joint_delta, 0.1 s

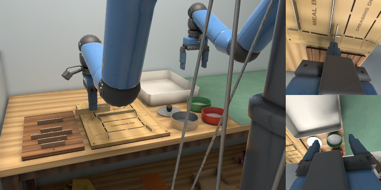R joints 0 32 80 0 -113 1, 613 -212 152, 0 0 -100, 0 -100 0, 94. L joints 3 14 91 -1 -105 -92, 521 244 53, 0 1 -100, -100 -2 0, 1. Torso joints 704. Base. Camera -406 377 446, 88 -31 -35, -33 -94 1

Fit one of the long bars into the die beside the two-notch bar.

L438475534507490564499 B500500500
